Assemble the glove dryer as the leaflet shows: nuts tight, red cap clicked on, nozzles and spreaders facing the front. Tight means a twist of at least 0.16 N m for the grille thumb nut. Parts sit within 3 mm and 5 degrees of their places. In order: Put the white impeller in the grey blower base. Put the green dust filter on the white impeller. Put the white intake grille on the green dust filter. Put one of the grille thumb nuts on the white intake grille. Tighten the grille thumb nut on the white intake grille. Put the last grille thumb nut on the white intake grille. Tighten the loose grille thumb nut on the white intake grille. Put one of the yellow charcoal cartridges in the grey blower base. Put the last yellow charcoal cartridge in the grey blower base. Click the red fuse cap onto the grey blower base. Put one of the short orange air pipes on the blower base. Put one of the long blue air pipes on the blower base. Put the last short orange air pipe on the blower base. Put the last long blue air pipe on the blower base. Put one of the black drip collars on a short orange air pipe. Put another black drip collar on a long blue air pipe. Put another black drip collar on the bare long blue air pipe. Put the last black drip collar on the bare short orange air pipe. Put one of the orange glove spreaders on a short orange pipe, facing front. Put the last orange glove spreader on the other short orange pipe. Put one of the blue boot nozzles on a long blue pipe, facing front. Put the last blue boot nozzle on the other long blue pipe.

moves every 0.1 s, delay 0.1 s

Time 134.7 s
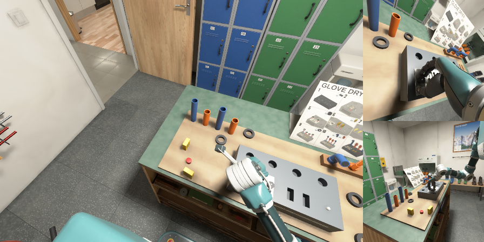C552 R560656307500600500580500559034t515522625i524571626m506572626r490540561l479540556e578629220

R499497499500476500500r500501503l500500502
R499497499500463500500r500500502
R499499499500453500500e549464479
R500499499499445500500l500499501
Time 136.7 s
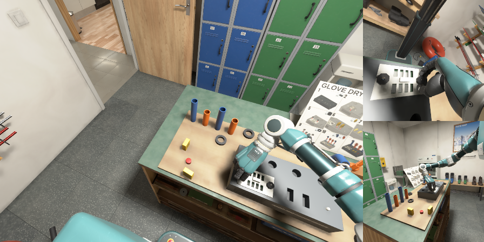C552 R560656308499600500424499435026t515526625i524566626m507567626r490540566l479539560e603595253

R500501499500493499500t500505500i500498499m500494500
R500501499500514499500t500500499m500494500
R500501499500533500500t500505499i499493498m500498499
R500500499500545500500t502510497i498490498m499495497r500500498l500501498
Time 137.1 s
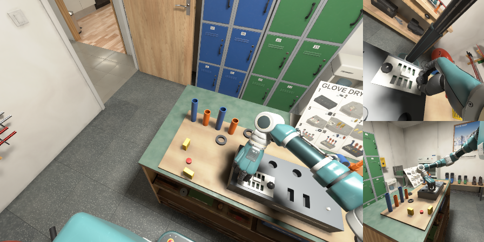C552 R560656308500600500441500419018t514529625i525564626m507561627r490540566l479539560e602594256

R500500499500554500500t503516496i498489498m499494496r500500497l501500497
R500500499500558499500t504517495m499493496
R500500499500560499500i498490497m500493497r500500497l501500497e518498449
R500500498500561500500r500500497
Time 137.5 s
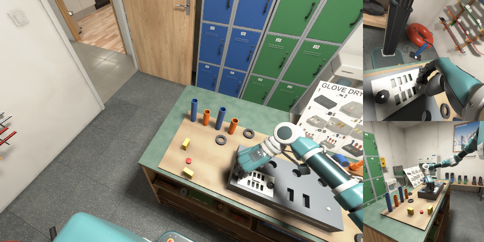C552 R560656308500600500403500475016t513530624i524562626m506561625r490540563l479539557e608596241

R499500498501559500500t505515496l500500498
R498500498501557500500i498489497r500500497l500500498e505503454
R498500498501555500500e492519456
R497500498501555500500t506515496r500501497l500501498e476538458
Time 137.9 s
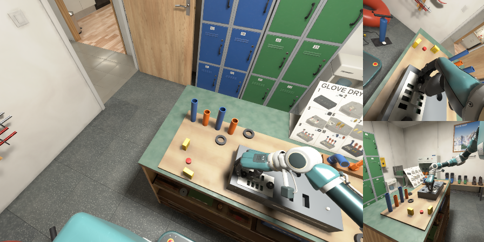C552 R560656308500600499415501553016t513530624i524562626m506561625r490540560l479539555e612595222

R497501497500555500500e464546464
R497501497500557500500
R496501498501559499500r500501498l500501499
R496501498501560499500
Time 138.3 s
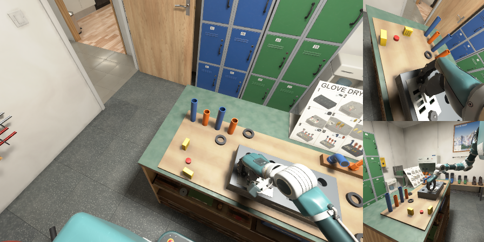C552 R560656308499600499476500597016t513530624i524562627m506561625r490541558l479540553e600611209

R496501498501559499500
R496501499500556500500t506516496r500502499l500501499
R496501499500548500500t503508498i499495498m500496498r500501500
R496501499500537500500t499500500i500499500m500499500r500499500l500500501
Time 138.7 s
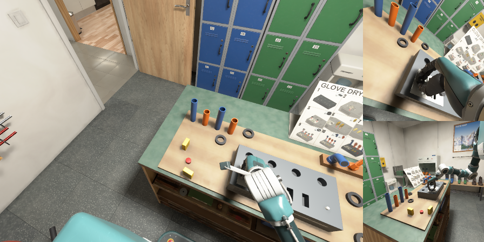C552 R560656308500600501545499589016t513530624i524562627m506561625r490542556l478541552e577629211

R496501499500524499500t500499500i500501500m500501500l500499501
Rt501498500i500501500m500501500r500499500
R497501499499504500500t502498500i500502500m500501500
Rt501497500i499503500m500502500
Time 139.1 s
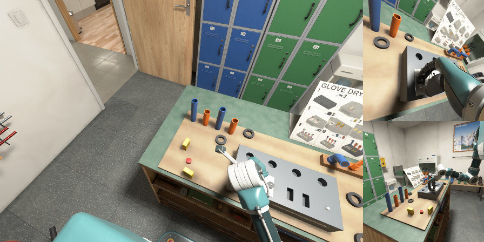C552 R560656308500600501580499560020t512529624i524564627m507564626r490541556l478541552e566634216

Rt501492500i500510499m500508499r500499502l501500502
Rt501494500i499508499m500509499r500499506l500500503
Rt501497500i500505499r500500505l501499503
R499498500500494500500t501500500i500500499m500501500r500500503
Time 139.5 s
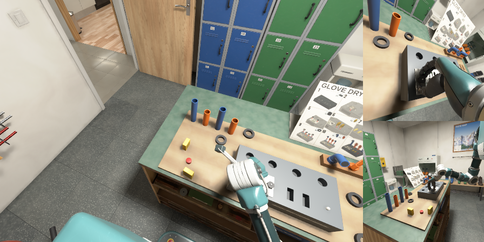C552 R560657307500600500580500560034t514522624i524572626m507571625r490540559l478541554e565634217

R500497499500484500500r500500502l501498503
R500497499500471500500i500499500r500500502e535486484
R500498499500460500500l501499503
R499499500500451500500r500500502l500500502
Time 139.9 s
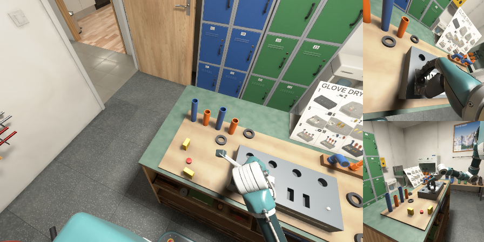C552 R560656307500600500566500575035t514522624i524572625m507572625r490540563l479539557e572632213

R499499500500444500500r500500502
R499499500500442501500r500500502
R500498500500442501500l500500501
R499498500500444502500e547453513
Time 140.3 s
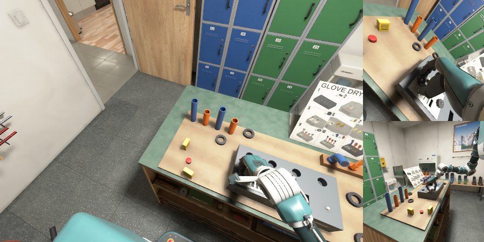C552 R560656308501600499508501600034t515522624i524572626m507572625r490540565l479539559e594617208

R499498500500447502500e537458521
R500498500500448502500e529462529
R500499500500448501500
R500499501500446501500
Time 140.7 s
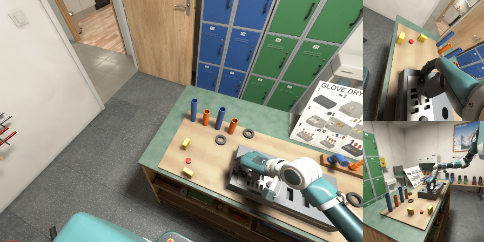C552 R559656307501600499430501571034t515522624i524572626m507572625r490540566l479539560e609601217

R497499501500444502500
R498498501500442501500e491499550
R498499500499440501500
R498499500499440500500t500503500i500497500m500497500
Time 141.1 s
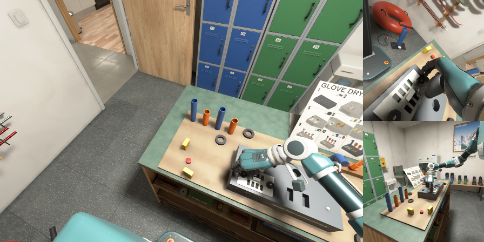C552 R560656308500600501400500503034t515522624i524571626m507572625r490540566l479539560e608599233

R498500500499444500500t500505500i500494500m500495500
R498501500499449499500t500505500m500495500
R499501500499459499500t500505500i500494500m500495500
R499501500499471499500t500505500i500494500m500495500e493488524
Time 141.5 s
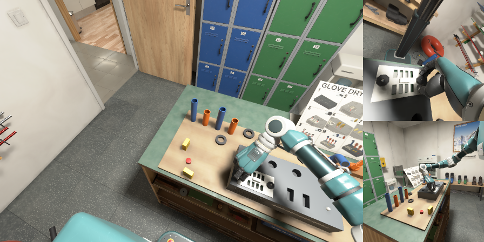C552 R560656308499600500427500431026t515526624i524567626m507567625r490540566l479539560e602598251

R499500499500493499500t500504500i500497500m500495500e503487510
R500500499500514499500t500499500i500500499m500495500
R500500499500533500500t500499500m500495500
R500500499500544500500t501504499i499495499m500499499
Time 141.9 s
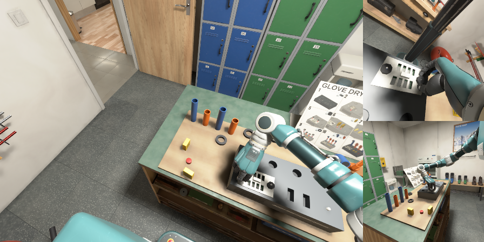C552 R560656308500600500438500421019t514529625i524565626m507562626r490540566l479539560e602594255

R499500499500553500500t501511498i499493499m499496498r500500498l500501498
R499500499500558500500t502516496i499491499m499494497r500500497l501500497
R499500498500560500500t503516496i499492498m499492497l501501497
R499500498501560500500i499492498r500500497l501501497
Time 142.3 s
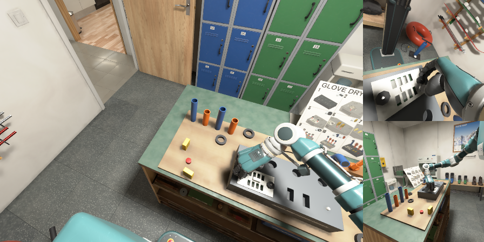C552 R560656308500600499402500478017t513530625i524563626m506562625r490541564l479539558e608596240

R499500498501559499500r500500497
R498500498501557500500i498492497l500500498e502504454
R497500498501555500500r499500497l500500498e488522456
R496500498501554500500e470542458
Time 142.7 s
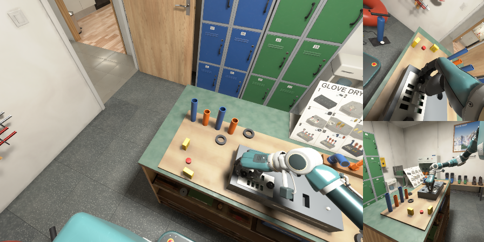C552 R560656308500600500417500556017t513530625i524562626m506562625r491540561l479540555e612597221

R496500498501556500500r500501497l500501498e455554464
R497500498501559500500e447553474
R497500499500561499500
R497500499500561499500t505515496i499491498r500501498l500501498
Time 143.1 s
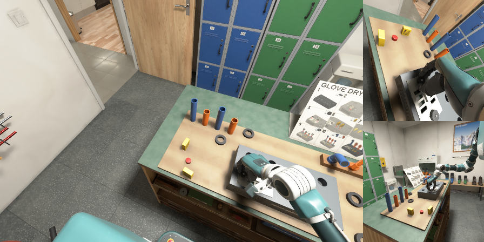C552 R560656308499600500480500598017t512530625i523562625m506562626r490541558l479541553e596615208

R497500499501558499500
R497500499501554499500t505514496i499492498m500494497
R497500499500545500500t502506499i499496499m500497499r500500501l500500501
R497500499500535500500t499500500i500500499m500501500
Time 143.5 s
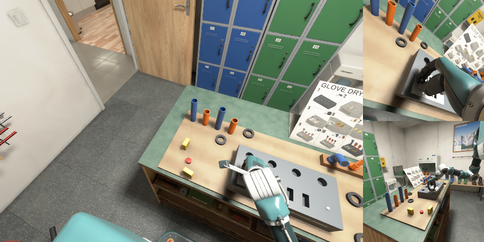C552 R560656308500600501548500588017t513530625i524562626m506562626r490542556l478542551e572631210

R497500499500521499500t500499500i500501500
R497500499500510499500t501498500i500502500m500501500
R498500499t501497500i500502500m500501500
Rt501496500i499504500m500503500
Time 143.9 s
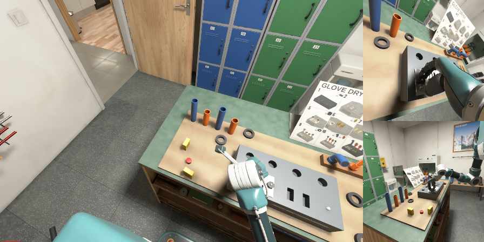C552 R560656308500600501580499560021t512529625i524565626m506565626r490542557l478542552e561635215

Rt501493500i500507500m500507499r500499504l500500501
Rt502495500i500505500m500507499l501498505
Rm500504500l500499503
R499499499500493500500t501500500m500501500r500500502l500499502
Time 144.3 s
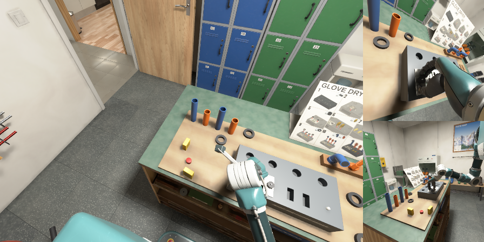C552 R560656308500600501580500560033t513522625i524571626m506571625r491541560l478541553e560635215

R499497499500483500500r500500502l500500502
R500497499499469500500e537487484
R500498500499458500500t501500500r499500502
R500499500500449500500r499500502l500500502
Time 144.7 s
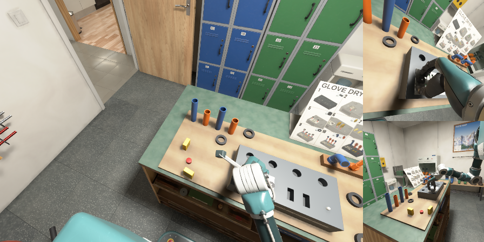C552 R560656307500600500565500576034t514522625i524571626m506572625r491541563l478540557e568633212

R499499500500443501500
R499499500500440501500r500500502
R500499500500441501500l501499501
R500498500500443501500
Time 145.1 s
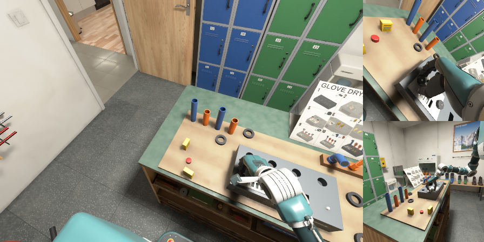C552 R560656308500600499505501600034t515522625i524571626m506572625r490541565l478540559e592619208

R500498500500445502500
R500498501500444502500
R499499501500442501500
R498499501500440501500
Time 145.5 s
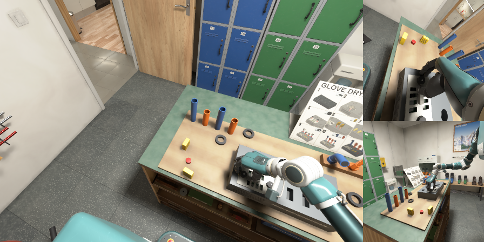C552 R560656307501600499425501567034t515522625i524571626m506572625r490541566l479539559e606606216

R498499500499439501500
R498499500499439501500
R498499501499439501500
R498499501499440500500t500506500i500494500m501495500
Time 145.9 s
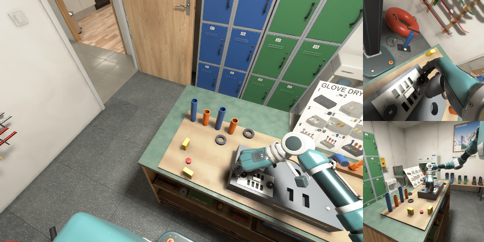C552 R560656308500600500401500489034t515522625i524571626m506572625r490541566l479539559e604604235

R497499500499444500500e487487548
R497500500499451500500t500506500i500493500m500495500e494477542
R499501500499462500500t500505500i500493500m500495500e499472534
R500500500499480499500t500505500i500493500m500495500e501478520
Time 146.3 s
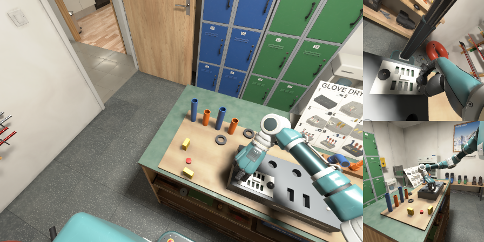C552 R560656308499600500437500423023t515528625i524565626m507567625r490541566l479539559e600598254

R500500499500502499500t500505500i500498499m500495500
R500501499500523499500t500500499m500494500
R500501499500539500500t500503499i499494498m500499499
R500500499500549500500t502509497i499491498m500497498l500500499
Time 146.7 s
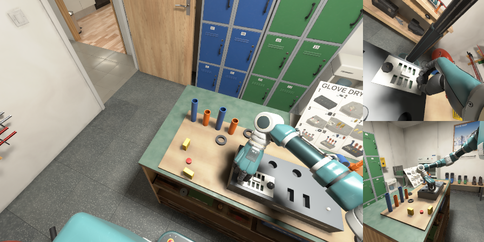C552 R560656308500600500445500416018t514530625i524565626m506563626r490541566l479539559e602594256

R500500499500556500500t503515496i498490498m500495497r500500497l500500497
R500500498500560499500t504518495i498489497m499493497l501500497
R499500498500562499500r500500497
R499500498501561500500r500500497l501501498
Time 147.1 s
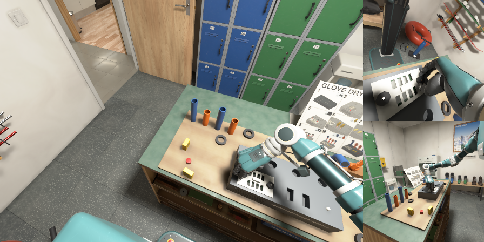C552 R560657308500600499402500480016t513531624i524563626m507562625r490541563l479539557e608596240

R499500498501560500500t506516495l500500498
R498500498501558500500r500500497l500500498e499511452
R497499498501557500500r500500497l500500498e481532454
R496500498501556500500e462550457
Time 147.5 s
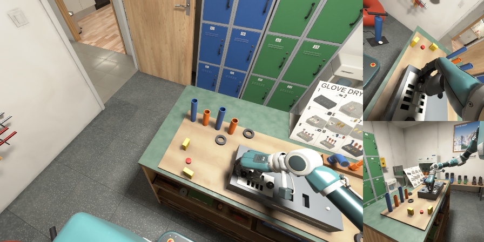C552 R560657308500600499419501559016t513531624i524563626m506562625r490540561l479539555e611597220

R497500498501557500500r500501497l500501498e454551466
R497500498501559500500
R497500499500561499500
R497500499500561499500t507516496r500501499l500501499
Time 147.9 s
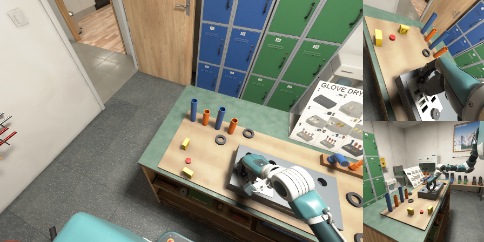C552 R560656308499600500484500599016t513531624i524562626m506562625r490541557l478540552e595616207

R497500499501558499500
R497500499501553499500t505513497i498492498m500495498
R497500499500543500500t501504499i499497499m500498499
R497500499500532500500t500499500i500501500m500501500r500499500l500499501
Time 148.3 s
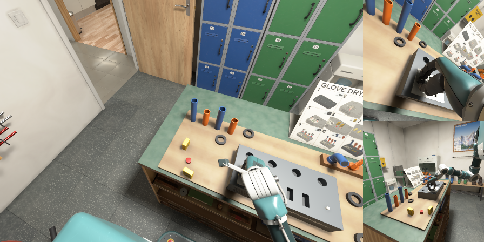C552 R560656308500600501552500585016t513531624i524563626m506562625r490542557l478541551e570632211

R498500499500518499500t500498500m500501500
R498500499500508499500t501498500i500501500m500501500
Rt501497500i500502500m500501500
Rt501495499i500507499m500505499r500500502l501500501
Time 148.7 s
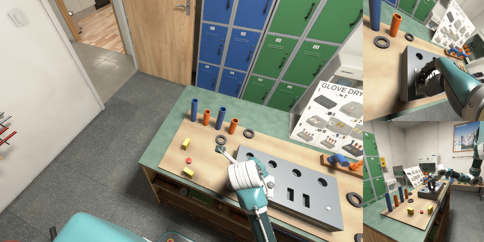C552 R560656307500600500580500560021t512529624i524565626m506565626r490541557l478540552e561635215

Rt501494500i500508499m500508499r500500504l501498503
Rt502495500i499505499r500499503l501499505
R499499500500498500500m500503501r500499506
R499498500500489500500t501499500l500500503
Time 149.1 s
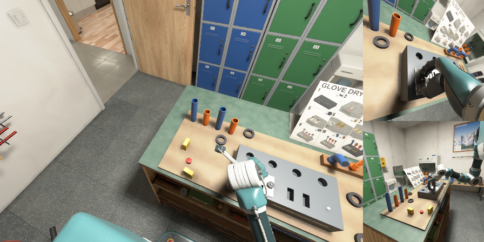C552 R560656307500600500580500560034t514523624i524572625m506572625r490541560l479539555e561635215

R500497500500478500500m501499500
R500498499500465500500r500500502l500500502e542484481
R500499499500455500500
R499499499500447500500i500499500
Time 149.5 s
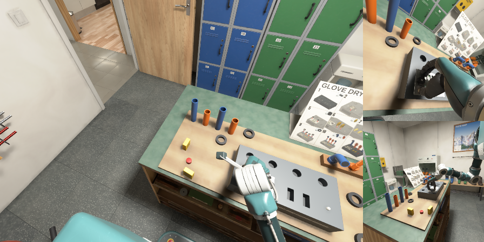C552 R560656308500600500560500580034t515522624i523572625m506572625r490540565l478539558e570632211

R499499500500443501500r500501501
R499499500499441501500
R500499500500441501500
R499498500500442502500e547453521
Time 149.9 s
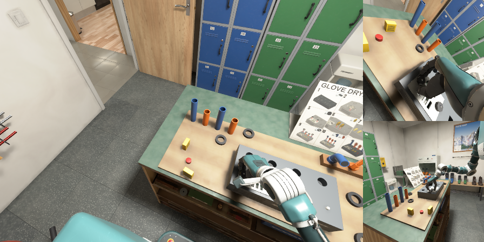C552 R560656308501600499488501599034t515522624i523571625m507572625r491540566l478539559e594617208

R499498500500444502500e541452532
R500498501500445501500e527463538
R501499501500444501500
R499499500500442502500
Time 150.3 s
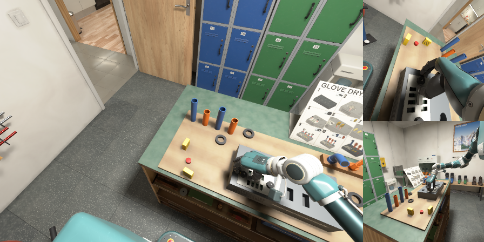C552 R560656308501600500421501561034t515522624i523571625m507572625r491540566l479539559e609600219

R498499500499441502500
R498499501499441501500
R497499501499441500500t500501500i500499500m500498500e486493555
R497500500499443500500t500504500i500496500m500496500
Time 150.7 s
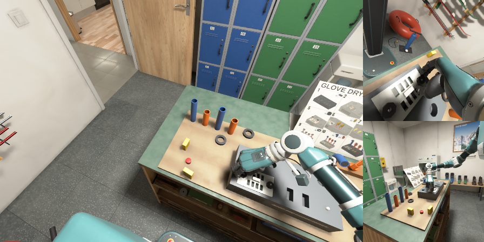C552 R560656308500600500401500485034t515522624i523571625m507572625r491540566l479539559e606600238

R498500500499448500500m500496500
R498501499499458500500t500504500i500496500m500496500
R499500499500470499500t500504500i500496500m500496500e493489524
R499500499500491499500i500496500m500496500e502487512
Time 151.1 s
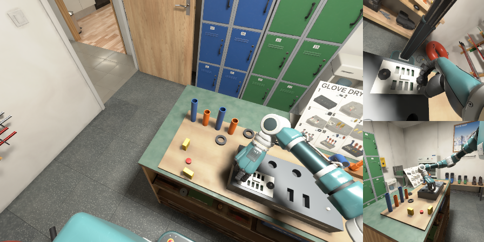C552 R560656308499600500435499424026t515526624i523567625m507567625r491540566l479539559e601597254

R499499500500512499500t500504500i500496500m500496500
R500500499500531500500t500504500i500501500m500496500
R499500499500543500500t500501500i500501500m500495500
R500500499500551500500t502503499i500497499m499499499
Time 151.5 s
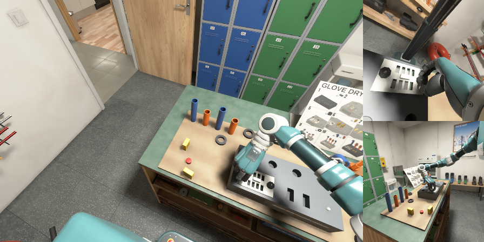C552 R560656308500600500434500425020t514529624i524565626m507564625r491540566l479539559e603594253

R499500498500556500500t503509498i499493499m499496498r500500497l500500498
R499500498500559500500t503514496i499491498m499494497l501500497
R499499498500560500500i499493498
R499499498501558500500t504514496i499493498m500494498r499500497l501501497
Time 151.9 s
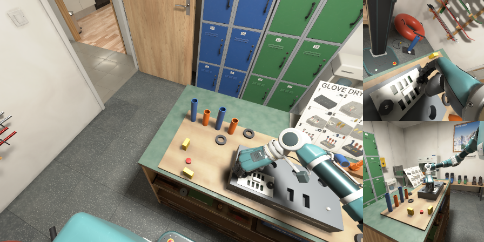C552 R560657308500600499400500497017t513530624i524563625m506562625r491540564l479539558e609596235

R498499498501556500500e504502455
R497499498501554500500i499492498r500500497l500500498e491518457
R496500498501553500500r500500497l500500498e475538459
R496500498501555499500e458552463
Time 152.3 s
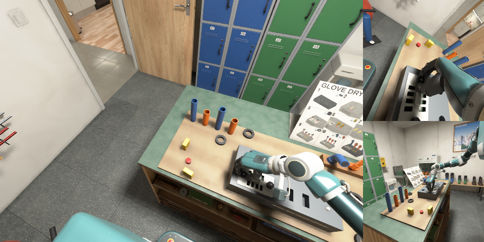C552 R560657308500600499427500569017t514531624i524564625m506562625r490540561l479540555e610598218

R496500498500558499500r500501497l500501498e449554473
R496500499500560499500e443551485
R496500499501560499500
R497500499501558499500r500501499l500501499
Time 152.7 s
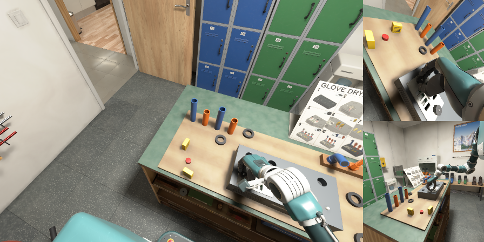C552 R560657308499600500497500600017t513531624i524563626m506562625r490541558l478541552e592619207

R497500499501555499500
R497500500500547499500t503507499i499496499m500497499
R497500500500536499500t499500500i500499500m500499500r500499500l500499501
R497500500500523500500t500499500i500501500m500501500
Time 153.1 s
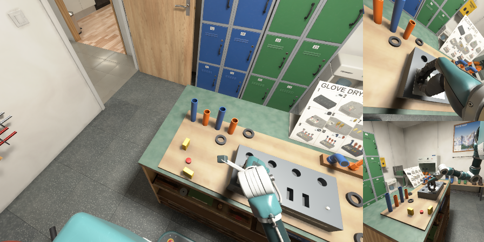C552 R560657308500600501566500575017t513531624i524563626m506562625r490542557l478542551e568633212

R497500499500511500500t501499500i500502500m500502500
R498500499t502498500i500503500m500502500
R498500499499501499500t501497500i500503500m500502500
Rt501493500i500506500m500507500r500500503l501500502
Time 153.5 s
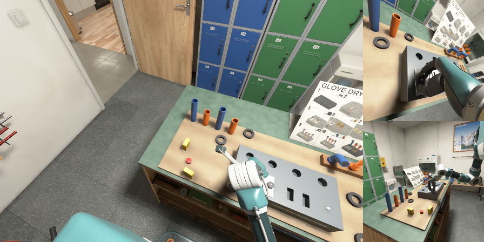C552 R560656308499600501580500560022t512528624i524565626m506565626r490541557l478540552e561635215

Rt502495500r500499504
Rl501499505
Rm500501500r500500505l500499504
R499499500500493500500l500499504e512497496
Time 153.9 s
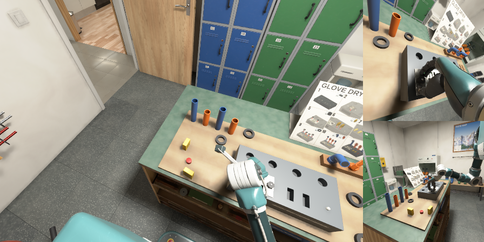C552 R560657307500600500580500560033t514523624i524571626m506572626r490540561l479540555e561635216

R499498500500483500500r500501503
R500497499500469500500r500500502
R499498499500458500500l500500501
R499499499500449500500
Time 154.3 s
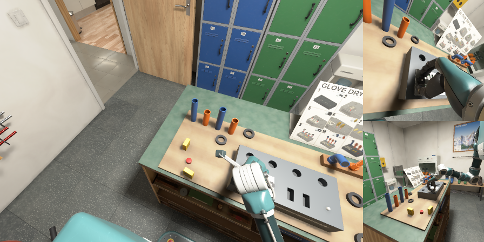C552 R560656308500600500565500576034t515523624i524571626m506572626r491540565l479539559e569633212

R499499500500443501500
R499499500499441501500
R500499500499441501500
R500498500500443501500
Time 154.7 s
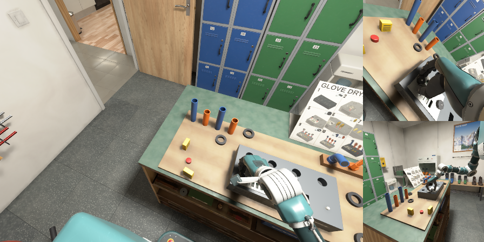C552 R560656308501600500505500600034t515523624i524571626m506572626r491540566l478539559e592619208

R500498500500445502500
R499499500500444502500
R499499501500442502500
R499498501500440502500
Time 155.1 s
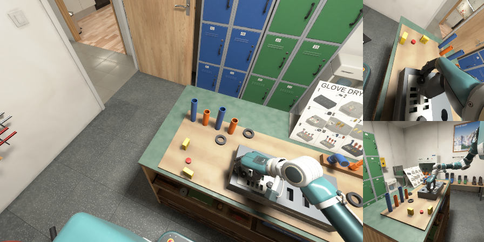C552 R560656308501600499425501567034t515523624i524571626m506572626r491540566l478539559e606605216

R498498501499439501500
R498499501499439501500
R497499500499439501500
R498500500499440500500t500504501i500494500m500494500
